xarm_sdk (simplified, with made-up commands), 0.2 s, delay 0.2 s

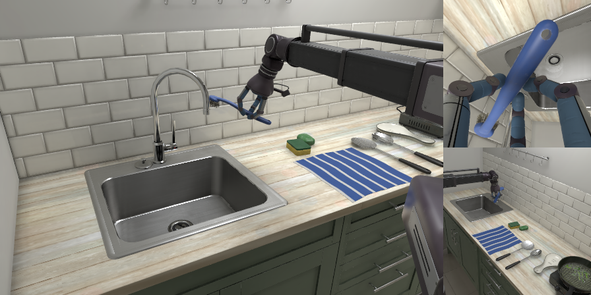R 688 620 1108, 5 39 -92, -98 17 2, 20, tips 0 -25 147, 13 9 144, -11 9 144. Camera -398 361 1483, 87 28 -41, 31 -95 0
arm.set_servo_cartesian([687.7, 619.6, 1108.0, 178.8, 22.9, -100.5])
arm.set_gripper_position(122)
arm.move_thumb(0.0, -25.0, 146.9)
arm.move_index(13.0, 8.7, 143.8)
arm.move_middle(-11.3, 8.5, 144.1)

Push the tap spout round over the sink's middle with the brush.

arm.set_servo_cartesian([642.5, 629.1, 1109.3, 178.8, 23.7, -100.0])
arm.set_gripper_position(32)
arm.move_thumb(0.0, -3.0, 136.1)
arm.move_index(13.4, -2.9, 141.1)
arm.move_middle(-8.4, -6.5, 139.0)
